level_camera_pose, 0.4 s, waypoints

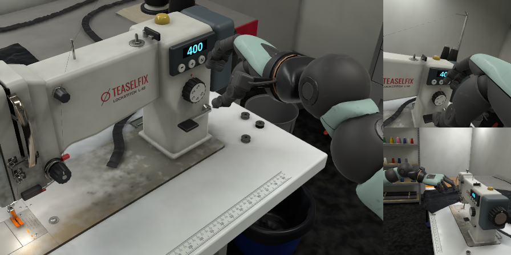R 45 351 596, -47 78 41, -4 -48 88, 53, tips 15 14 124, 24 82 125, 5 82 125, -11 40 65, -27 38 59. Base. Camera 1361, 1 59 81, 100 -1 0
R511588399453578541496452588053t500500500i500500500m500500500r500500500l500500500 B500500500

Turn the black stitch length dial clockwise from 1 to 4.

R517600415455559567520434572053t500499500i500499500m500499500r500500501
